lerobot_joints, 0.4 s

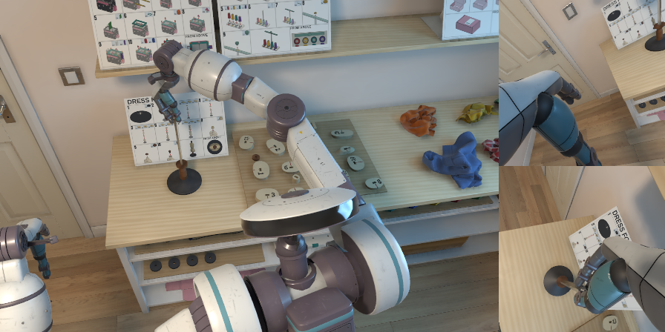R joints 136 0 -98 40 104 -88 13, 885 99 1156, -41 -22 -89, 79 40 -46, 7, tips 20 41 153, 30 71 155, 6 67 154. L joints 27 60 46 120 72 -103 7, 503 596 1106, 0 0 -100, -100 0 0, 119, tips 22 14 152, 30 -130 154, 6 -130 154. Torso joints 411. Base. Camera -305 301 2150, 63 -27 -73, -38 -92 1
{"right_j1.pos": 135.7, "right_j2.pos": -0.3, "right_j3.pos": -98.2, "right_j4.pos": 40.0, "right_j5.pos": 104.2, "right_j6.pos": -88.2, "right_j7.pos": 12.8, "right_grip.pos": 6, "right_thumb_x.pos": 19.7, "right_thumb_y.pos": 41.2, "right_thumb_z.pos": 153.3, "right_index_x.pos": 30.5, "right_index_y.pos": 70.7, "right_index_z.pos": 155.3, "right_middle_x.pos": 5.7, "right_middle_y.pos": 67.3, "right_middle_z.pos": 153.6, "left_j1.pos": 27.0, "left_j2.pos": 60.3, "left_j3.pos": 45.9, "left_j4.pos": 119.8, "left_j5.pos": 71.5, "left_j6.pos": -102.9, "left_j7.pos": 7.4, "left_grip.pos": 100, "left_thumb_x.pos": 21.5, "left_thumb_y.pos": 13.7, "left_thumb_z.pos": 151.9, "left_index_x.pos": 29.9, "left_index_y.pos": -129.7, "left_index_z.pos": 153.6, "left_middle_x.pos": 5.8, "left_middle_y.pos": -130.2, "left_middle_z.pos": 154.5, "t1.pos": 410.6, "forward.pos": 0.0, "left.pos": 0.0, "turn_left.pos": 0.0}

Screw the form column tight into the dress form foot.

{"right_j1.pos": 138.9, "right_j2.pos": 2.8, "right_j3.pos": -104.2, "right_j4.pos": 47.9, "right_j5.pos": 104.3, "right_j6.pos": -89.8, "right_j7.pos": 63.8, "right_grip.pos": 0, "right_thumb_x.pos": 22.9, "right_thumb_y.pos": 53.2, "right_thumb_z.pos": 150.6, "right_index_x.pos": 29.0, "right_index_y.pos": 60.9, "right_index_z.pos": 151.7, "right_middle_x.pos": 5.7, "right_middle_y.pos": 64.5, "right_middle_z.pos": 151.9, "left_j1.pos": 27.0, "left_j2.pos": 60.4, "left_j3.pos": 45.8, "left_j4.pos": 119.8, "left_j5.pos": 71.5, "left_j6.pos": -102.9, "left_j7.pos": 7.4, "left_grip.pos": 100, "left_thumb_x.pos": 21.5, "left_thumb_y.pos": 13.7, "left_thumb_z.pos": 151.9, "left_index_x.pos": 29.9, "left_index_y.pos": -129.7, "left_index_z.pos": 153.6, "left_middle_x.pos": 5.8, "left_middle_y.pos": -130.2, "left_middle_z.pos": 154.5, "t1.pos": 410.5, "forward.pos": 0.0, "left.pos": 0.0, "turn_left.pos": 0.0}
